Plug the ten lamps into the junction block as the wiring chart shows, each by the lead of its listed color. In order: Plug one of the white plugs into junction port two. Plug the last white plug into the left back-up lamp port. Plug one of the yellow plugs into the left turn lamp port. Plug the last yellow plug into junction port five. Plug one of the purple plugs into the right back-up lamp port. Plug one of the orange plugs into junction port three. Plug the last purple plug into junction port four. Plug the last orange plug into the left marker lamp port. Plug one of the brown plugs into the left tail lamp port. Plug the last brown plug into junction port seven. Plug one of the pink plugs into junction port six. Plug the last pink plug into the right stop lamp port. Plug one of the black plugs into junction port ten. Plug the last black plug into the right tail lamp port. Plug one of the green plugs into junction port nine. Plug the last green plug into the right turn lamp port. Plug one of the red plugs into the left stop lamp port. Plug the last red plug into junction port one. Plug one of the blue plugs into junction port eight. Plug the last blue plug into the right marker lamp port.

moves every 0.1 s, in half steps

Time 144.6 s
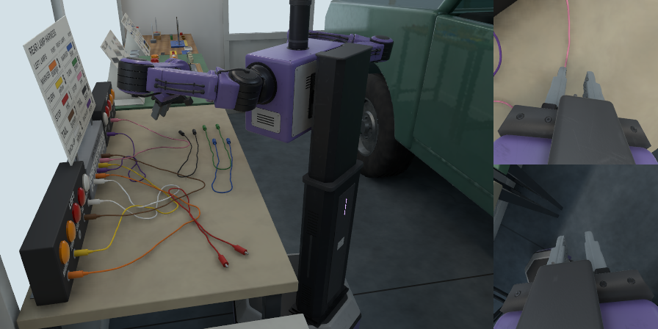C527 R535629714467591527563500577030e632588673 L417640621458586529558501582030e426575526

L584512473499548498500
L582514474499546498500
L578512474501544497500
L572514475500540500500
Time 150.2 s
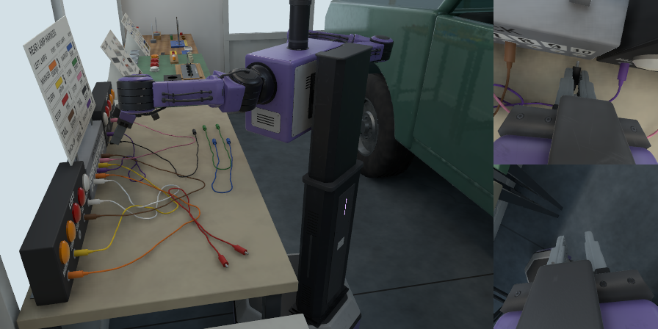C527 R535629714467591527563500577030e632588673 L386647578451587491481500598012e431580504

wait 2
L493500500
L487500498
L479500496
L474500495
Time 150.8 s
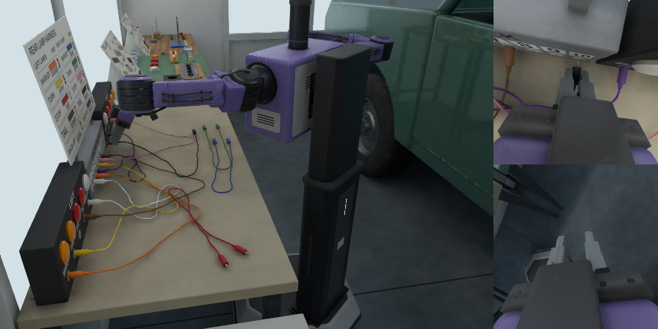C527 R535629714467591527563500577030e632588673 L384647578451587490481500598012e431580504

L469500495
L468500494
R498500501 L472500496
hold
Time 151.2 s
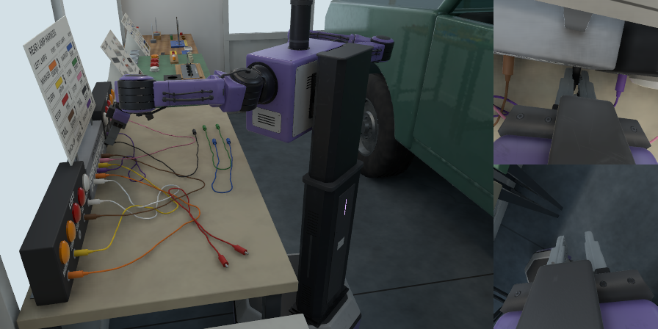C527 R535629714467590527563501577030e632588673 L381647577453588491481500598012e431580504

hold
hold
L492500498
L500500500
L503500501
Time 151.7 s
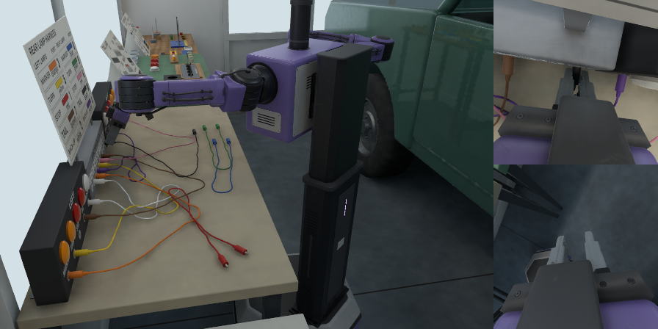C527 R535629714467591527563500577030e632588673 L381647577452587490481500598012e431580504

L503500501499500503511
hold
hold
hold
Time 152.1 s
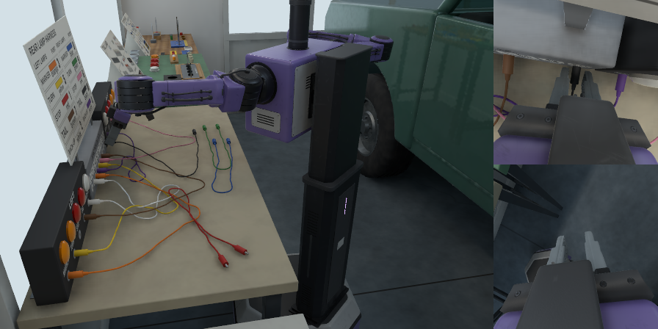C527 R535629714467591527563500577030e632588674 L381647578451587490481500598023e431580504

hold
hold
L513484502
L526468508
L543458514500510500500
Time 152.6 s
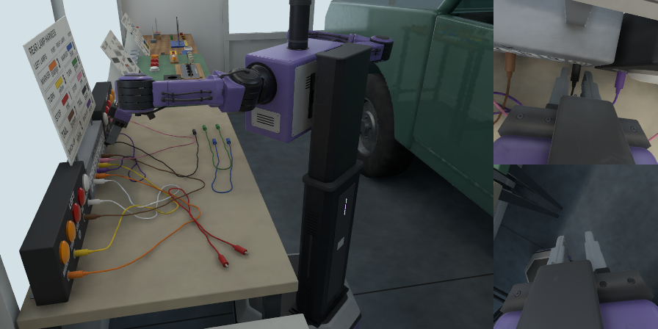C527 R535629714467591527563500577030e632588673 L383645578451587490481500598023e431580504

L555460521502520499500
L561468528501534497500
L565478533500542496507
L568486539500546496500e506508487
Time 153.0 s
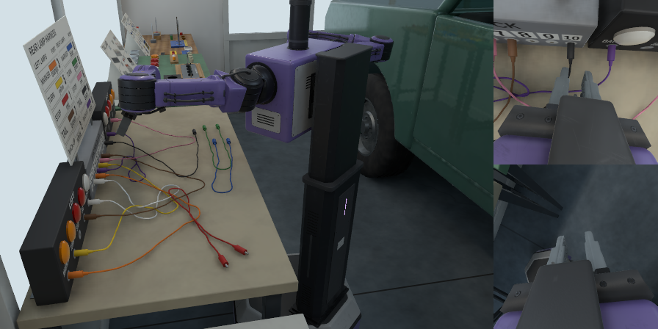C527 R535629714467591527563500577030e632588673 L393639582451587498497500600030e432578501

L570492542500546496500
L570496542500546496500
L568498543500548496500
L571502544500548496500
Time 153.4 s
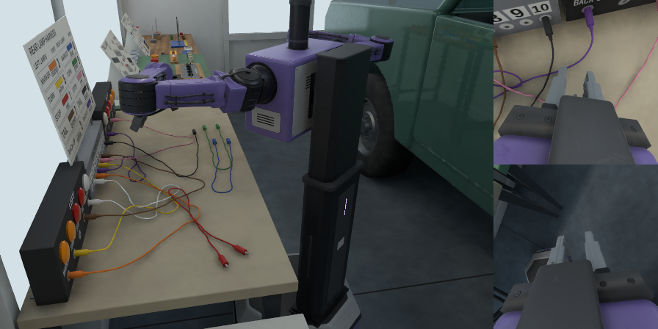C527 R535629714467591527563500577030e632588673 L404638589454588511524500597030e433579500

L571502544498548497500
L571504544498548497500
L569504545498548497500
L569506545498548497500
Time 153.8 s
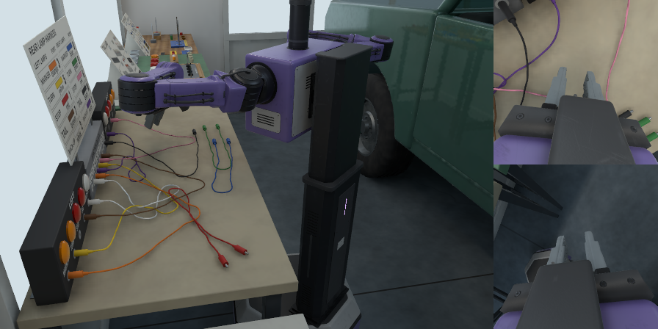C527 R535629714467591527563500577030e632588673 L416639597461589522550501587030e432579502

L571508544498548497500
L570510542498548497500e490504522
L570510542498548497500
L570510542498548497500
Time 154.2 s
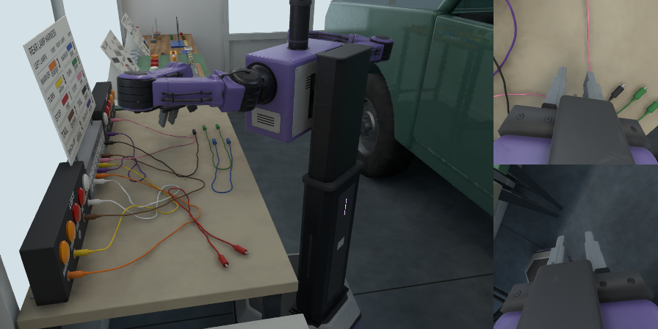C527 R535629714467591527563500577030e632588673 L428640604470590530572501569030e430579505

L570510542498548497500
L570512542498548497500
L570512542498546497500
L566512540496544498500
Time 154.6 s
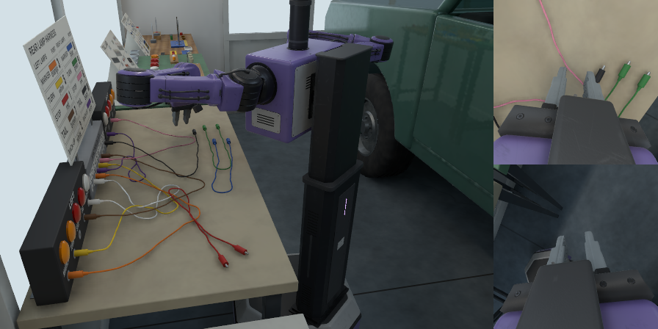C527 R535629714467591527563500577030e632588673 L440642611481591536588500547030e428578512

L560510534496540498500e488502542
L547508528497532499500e490506534
L535506519499524498500
L521504511
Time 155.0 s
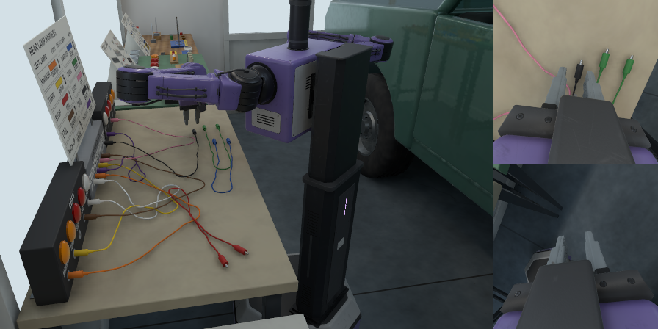C527 R535629714467591527563500577030e632588673 L448644616489592537596501528030e426578518

hold
L503500501500502500500
L500500500
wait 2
L500514500508502502500
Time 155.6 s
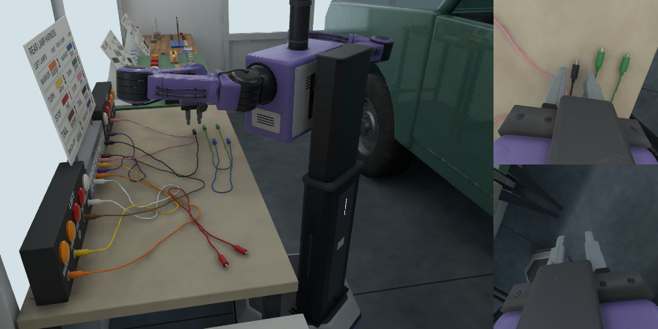C527 R535629714467591527563500577030e632588673 L449644617490592538597500525030e426578519

L500530500516502504500
L500544500521502504500
L500546500518502503500
L500542500511502503500
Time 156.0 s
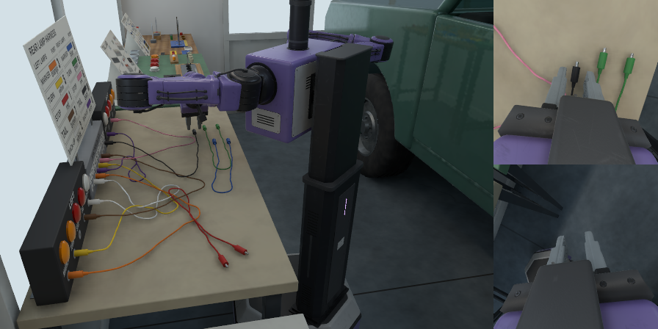C527 R535629714467591527563500577030e632588673 L449650617489588546597500524030e427583515

L500532500
L500520500
hold
L500502500
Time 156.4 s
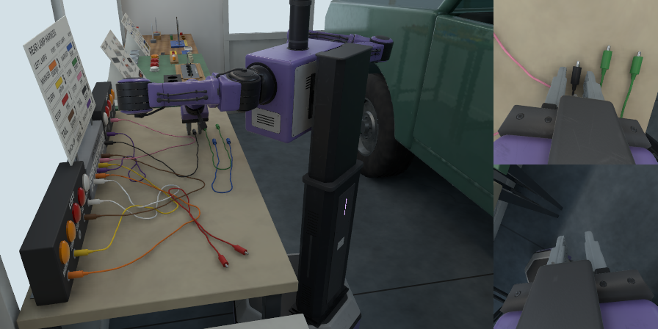C527 R535629714467591527563500577030e632588673 L449654617488587548597500524030e427585515

hold
L500500500500500500470
hold
hold
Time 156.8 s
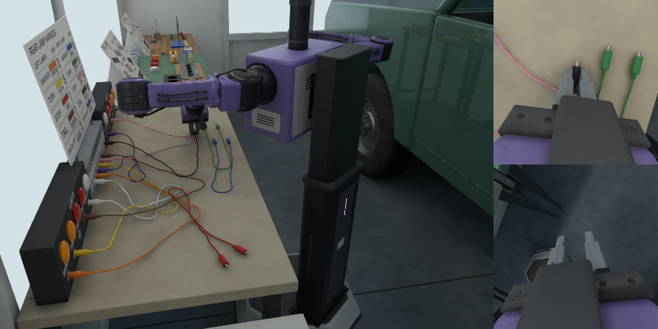C527 R535629714467591527563500577030e632588673 L449654617488587548597500524012e427585515

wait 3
L500498500
L497486499
L493474500500498500500
L482462501500488500500
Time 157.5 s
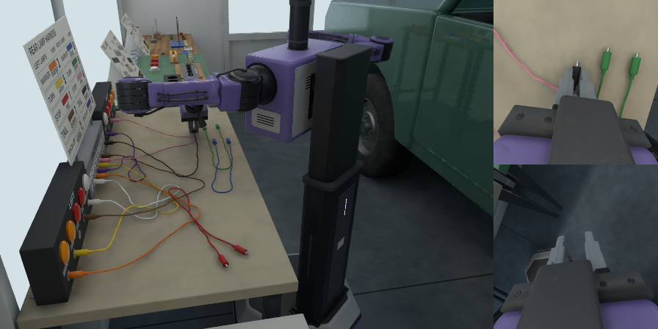C527 R535629714467591527563500577030e632588673 L449652617488587548597500524012e427584514

L472458500500476500500
L459456501500466500500
L447456501500458500500e499484503
L438458502500454500500
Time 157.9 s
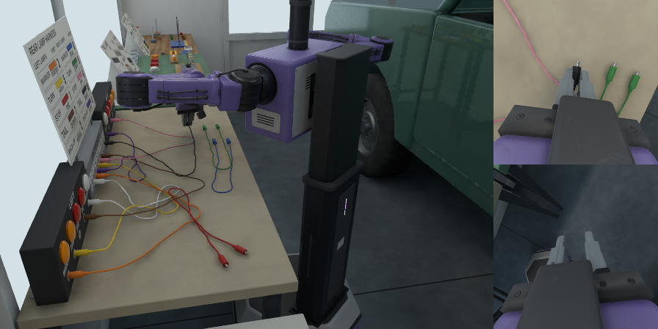C527 R535629714467591527563500577030e632588673 L442644617479587545590500543012e427581514

L433462501500454500500
L430468500501454502500
L428472501501454502500
L427476499501452502500
